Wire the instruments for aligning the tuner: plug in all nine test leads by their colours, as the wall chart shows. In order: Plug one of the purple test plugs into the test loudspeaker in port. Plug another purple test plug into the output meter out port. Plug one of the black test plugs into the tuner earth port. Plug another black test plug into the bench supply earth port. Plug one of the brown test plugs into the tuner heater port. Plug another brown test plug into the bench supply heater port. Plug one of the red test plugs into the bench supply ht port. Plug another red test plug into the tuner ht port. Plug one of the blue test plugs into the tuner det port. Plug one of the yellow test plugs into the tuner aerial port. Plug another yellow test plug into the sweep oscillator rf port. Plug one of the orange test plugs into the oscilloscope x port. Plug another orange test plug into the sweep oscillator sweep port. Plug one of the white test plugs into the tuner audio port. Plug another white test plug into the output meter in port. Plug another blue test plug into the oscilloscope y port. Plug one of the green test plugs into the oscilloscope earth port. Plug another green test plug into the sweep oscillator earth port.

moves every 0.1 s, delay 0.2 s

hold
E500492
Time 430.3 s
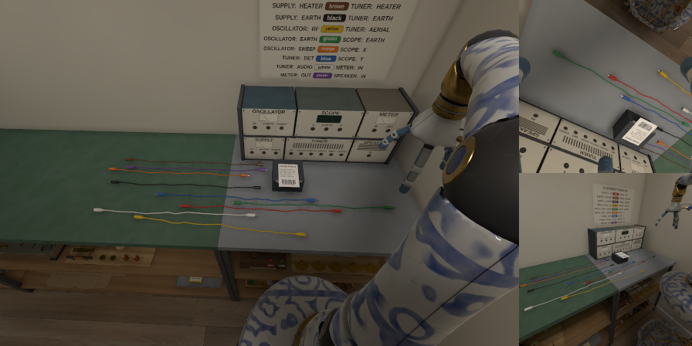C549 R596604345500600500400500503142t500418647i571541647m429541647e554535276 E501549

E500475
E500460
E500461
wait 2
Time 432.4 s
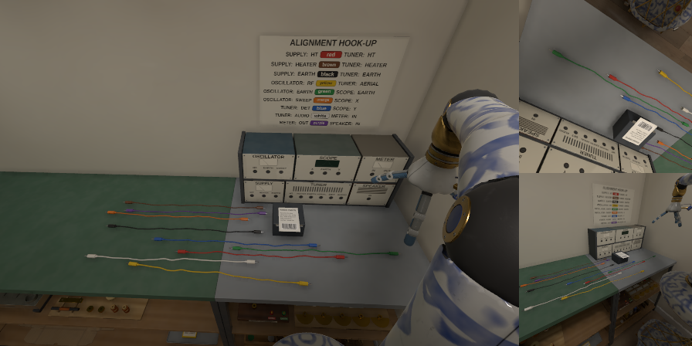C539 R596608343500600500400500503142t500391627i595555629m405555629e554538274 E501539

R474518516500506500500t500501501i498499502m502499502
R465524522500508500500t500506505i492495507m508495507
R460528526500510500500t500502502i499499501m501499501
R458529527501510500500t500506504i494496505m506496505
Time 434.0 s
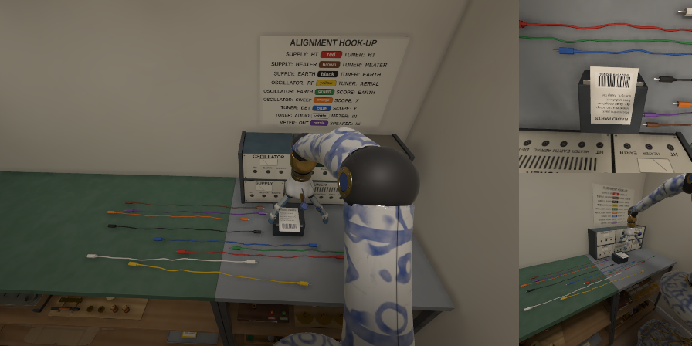C539 R534651383500600499415501552142t500401636i585550636m415550636e543554310 E501539

hold
hold
hold
hold
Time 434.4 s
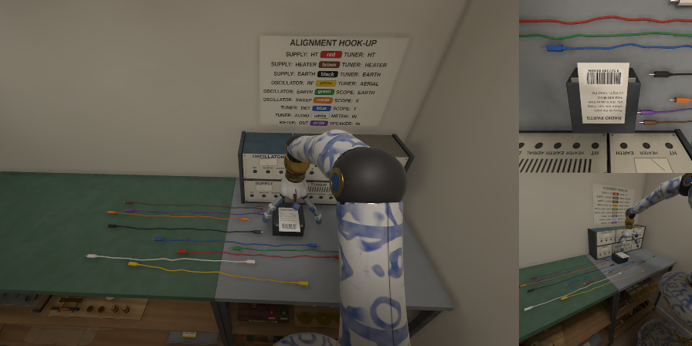C539 R532652384500600500416500554142t500401636i585549636m415549636e542555311 E501539

R500508508t500502501i499500501m501500501
R501517517t500503502i497499502m503499502
R501522523t500502501i499500501m501500501
R501523524i498499501m502499501
R501524523t500504502i494497504m506497504
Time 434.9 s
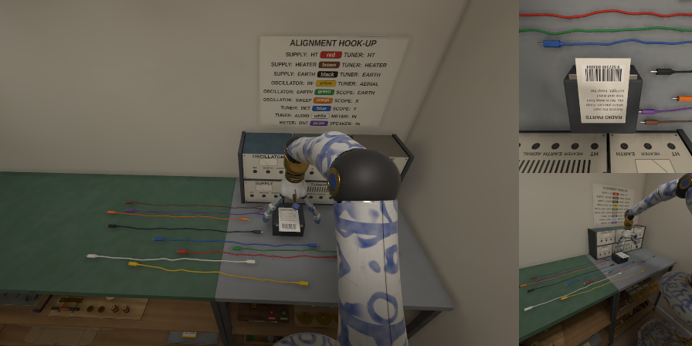C539 R532657389500600500416500553142t500403637i584548637m416548637e542561317 E501539

R501524522t500499500i501500500m499500500
R500523517t500501501i497498502m503498502
R500521511t500499500i501500500m499500500
R500517505i498499501m502499501
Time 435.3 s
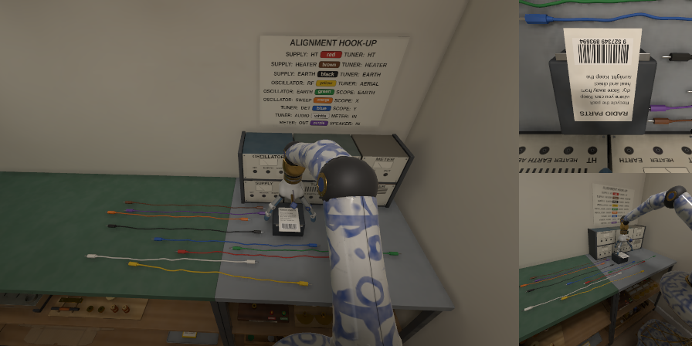C539 R533668398500600499416500554142t500405638i582547639m418547639e542572326 E501539

R501515502t500504502i494497503m506497503
R500513501t500501500i500500501m500500501
R500511500t500504502i496498502m504498502
R500506500t500499500i503502498m497502498
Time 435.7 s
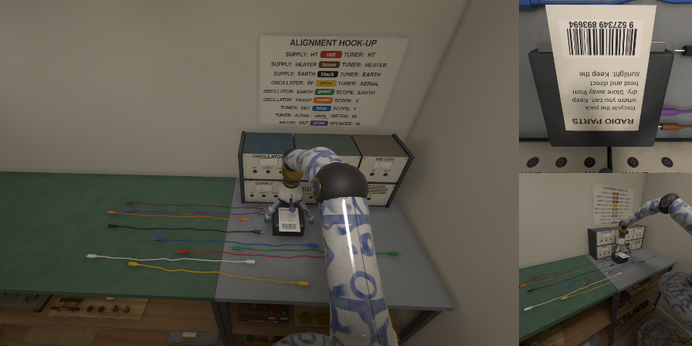C539 R533675401500600500415500553142t500406639i578545640m422545640e542576329 E501539

Rm498501499
hold
Rt500502502i500500501m500500501
Rt500505504i498499502m504498503
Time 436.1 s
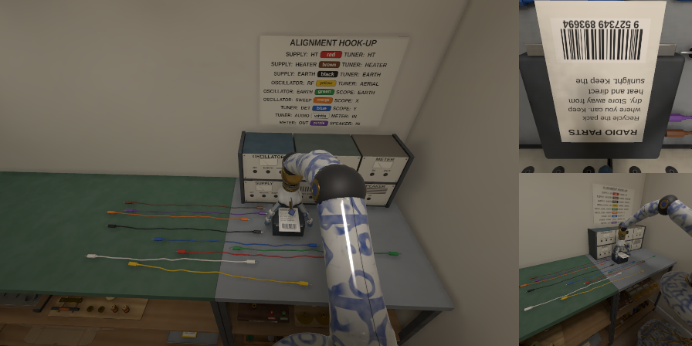C539 R533678401500600500415500553142t500406639i580547639m419547640e541577329 E501539

Rt500505504
Rt500505503i496498503m505497503
Rt500505502i496498503m504497503
Rt500504502i497498503m504498503
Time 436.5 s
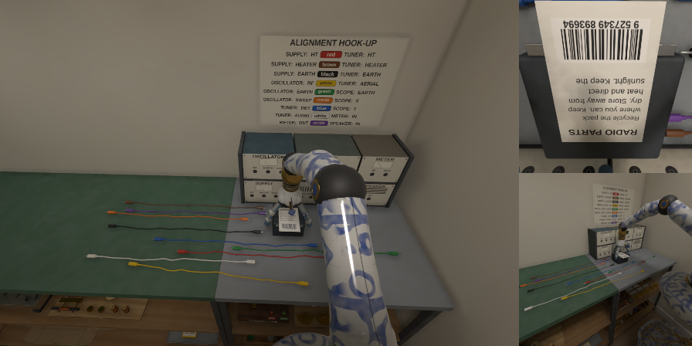C539 R533678401500600500415500553142t500411643i578546641m423545642e542577329 E501539

Ri496497503m503498503
Rt500502501i495497503m504498502
Ri494497503m506497502
Rt500503502i495497502m506496501
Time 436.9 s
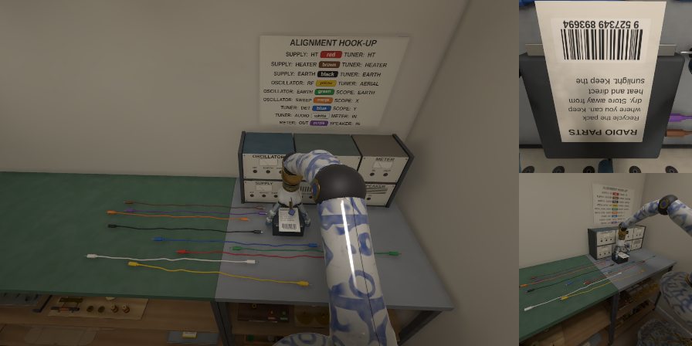C539 R533678401500600500415500553142t500415645i574543645m427542646e542577329 E501539

Rt500503501i496498501m505497500
Rt500504501i495497500m504498500
Rt500499500m504498500
Ri496498500m504498500
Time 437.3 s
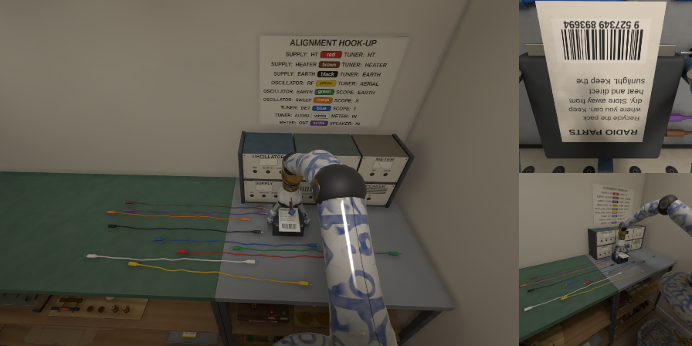C539 R533678401500600500415500553140t500419646i567539647m435538647e541577329 E501539

Ri496498500m504498500
Ri496497500m504498500
Rt500501500i499499500m504498500
Ri501500500m504498500
Rm504498500
Rm504497500
Rm504497500
Rm504497500
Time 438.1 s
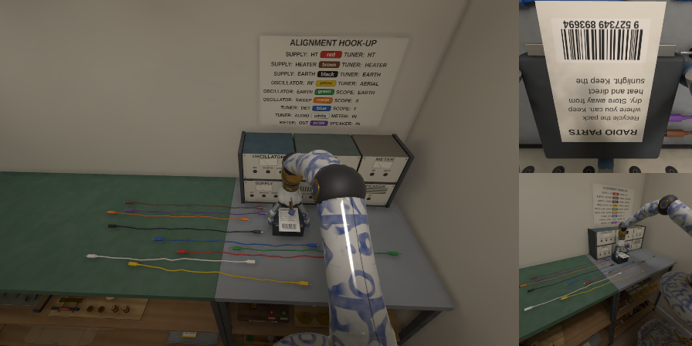C539 R533678401500600500415500553134t500416646i564537646m443533647e541577329 E501539

Rm504498500
Rt500502501i499499500m501500500
Rt500509503i493496502m506497501
Rt500514504i487492503m512493501
Rt500516504i483490503m516490500
Rm516490500
Rt500512503i484489503
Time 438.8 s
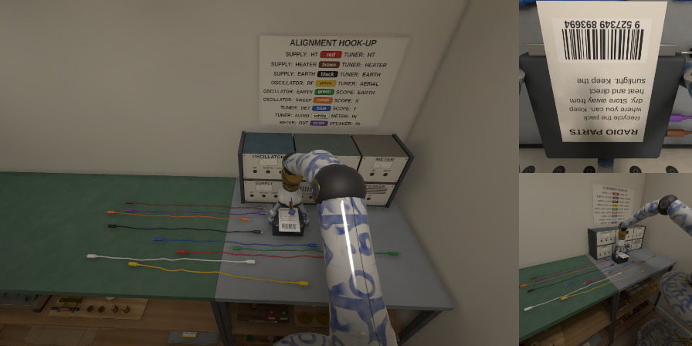C539 R533678401500600500415500553126t500420647i563537647m448531647e541577329 E501539

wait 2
R499500492
R499500484
R498501478
R498501475i489485502m519491500
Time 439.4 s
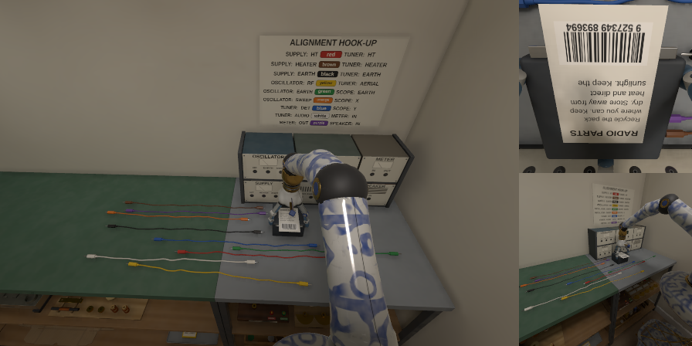C539 R533678398500600501415499553127t500421647i559540647m444531647e542574327 E501539

R499501476
R499501477i490483502m520492500
R499501476
R499501476
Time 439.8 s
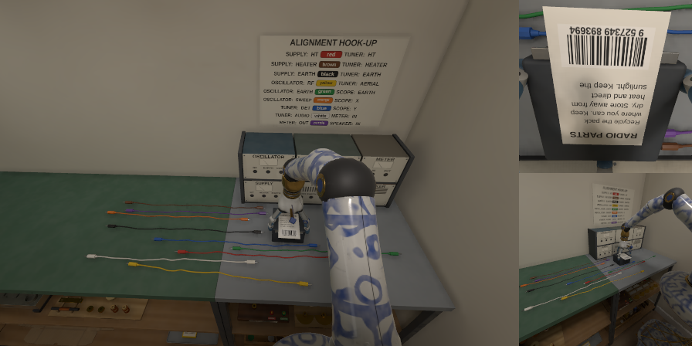C539 R532678390500600501415499553127t500422647i559541647m444532647e542568323 E501539

R499501476t499509503i490482503m520492501
R499501478t499509503m520492500
R500501485t499509503m522492500
R500501491t498509503
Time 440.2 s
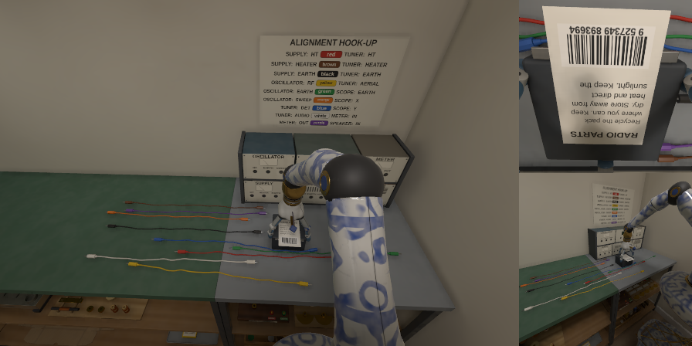C539 R532678383500600501415499553127t500422647i560540647m445533647e542563319 E501539

Rt498509502m520492500
Rt498509502
R500499499500500500500t498508502
Rt498508502
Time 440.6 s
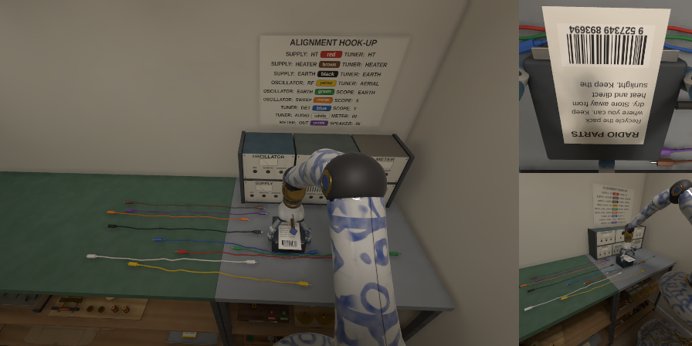C539 R532678382500600500416500554127t500423647i561540647m446533647e542563319 E501539

Rt498508503m521491500
Rt498509503m520492500
R500499499500500500500t498509503m519492500
Rt498510503m518493500
Rt498510503m519492500
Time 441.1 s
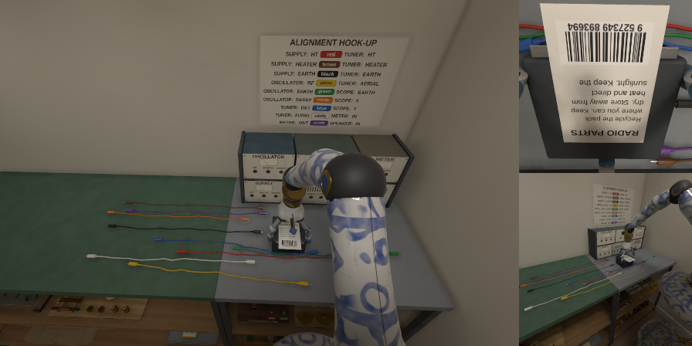C539 R532677382500600500416500554127t500421647i562538647m447532647e542563319 E501539

Rt498510503
Rt498510503i486485503
R500499499500500500500t498510503
Rt498510503m518493500
Rt498510503i486486503m518492500
Rt498510503
R500500498t498506502i491492502m511495500
R500500495500499500500t500501500i498499500m502499500
R500500493499498500500t500499500i501500500m499500500
Rt500498500i502500500m500500501
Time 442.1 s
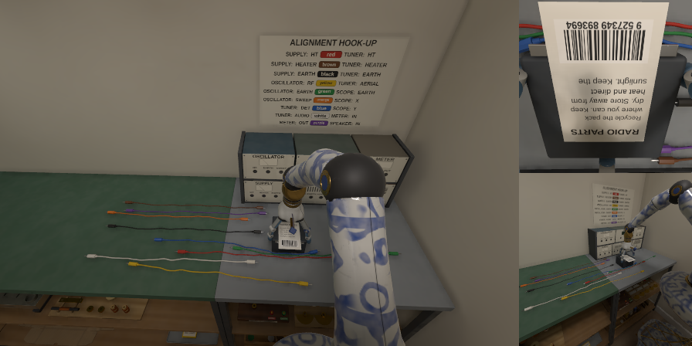C539 R532678382500600501416499555127t500420647i563538647m448533647e542563319 E501539

R500500496t500497500i504499501m501500501
Rt500498500i503499501m502500501
Rt500495498i507502499m495503500
Rt500490495i511505496m483509498
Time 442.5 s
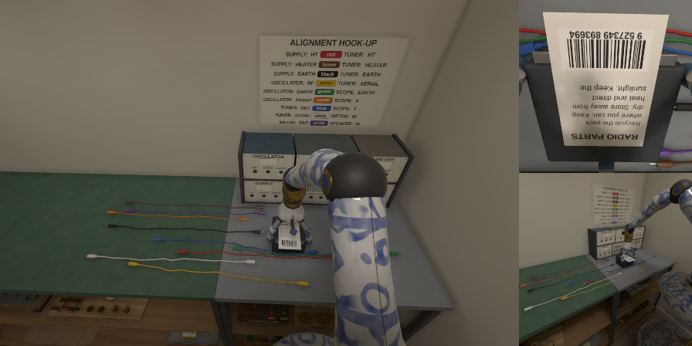C539 R532677381500600500415500553136t500417646i565540647m441535647e542563319 E501539

Rt500492495i511505495m479511494
Rt500497498i506503497m487506496
Rt500502500i502500499m497501498
hold
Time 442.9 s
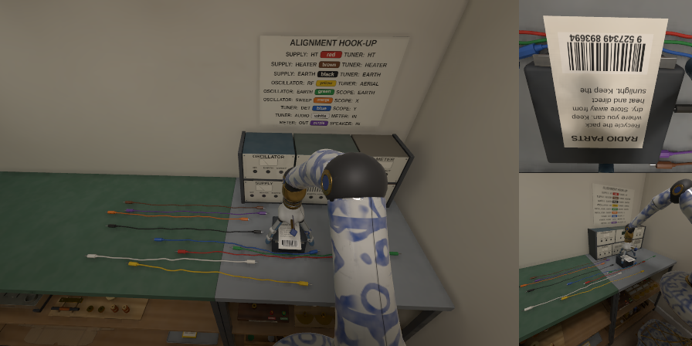C539 R532678381500600500415500553142t500409642i576544643m424545644e542563319 E501539

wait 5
R500499500
R500495500
R500487500
R500480500
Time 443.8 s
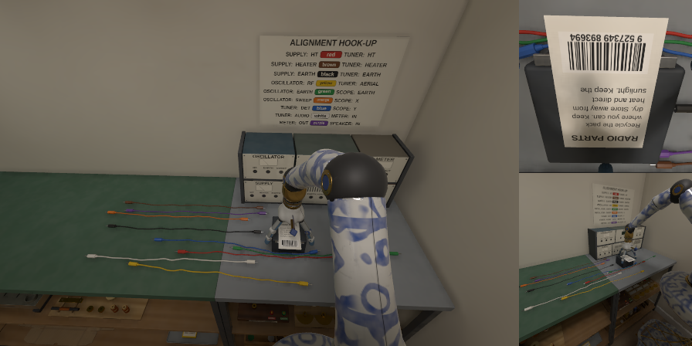C539 R532677381500600500415500553142t500411642i577544643m423544643e542562318 E501539

R500474500
R500473500
R500478500
R500485500
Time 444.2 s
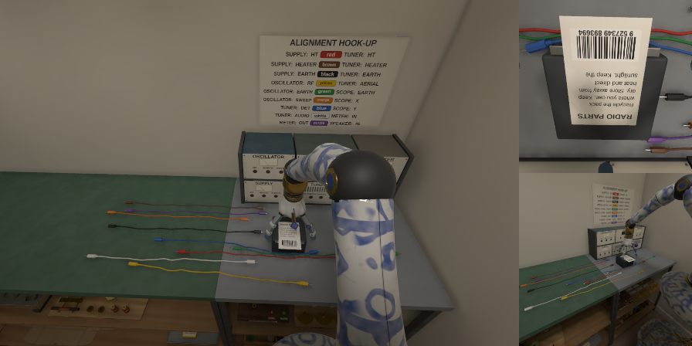C539 R532667381500600500415500553142t500411642i577544643m423544643e542558314 E501539

hold
hold
hold
hold
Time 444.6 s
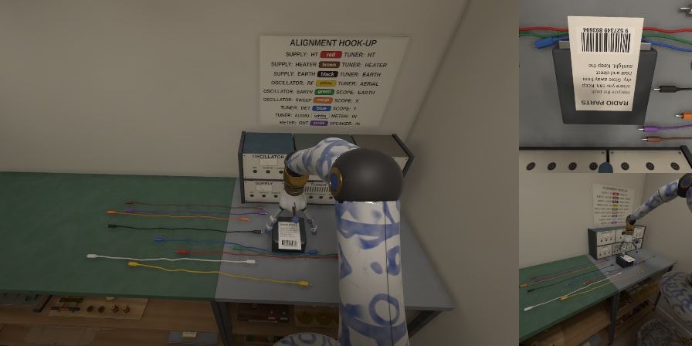C539 R532663381500600500415500553142t500411642i577544643m423544643e542557312 E501539

hold
Rt500502502i498499501m501499501
Rt500504503i496498502m503498502
Rt500506503i495497503m505497503
Rt500505503i496498503m505497503
hold
Ri498499501
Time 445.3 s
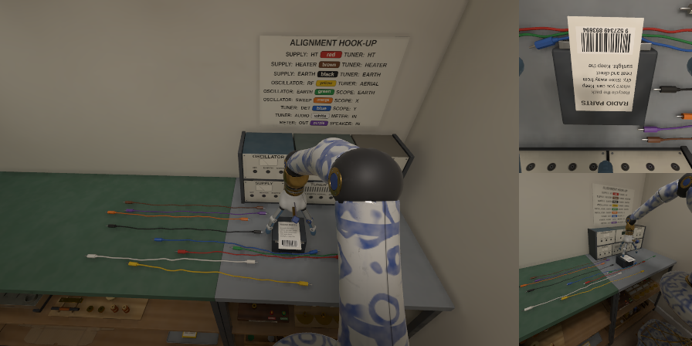C539 R532663381500600500415500553142t500416645i573542645m426542645e542557312 E501539

Rt500501500
hold
R500497498500502499500t500504500i496498500m504498500
R500490494500508499500t500510500i492495500m509495500
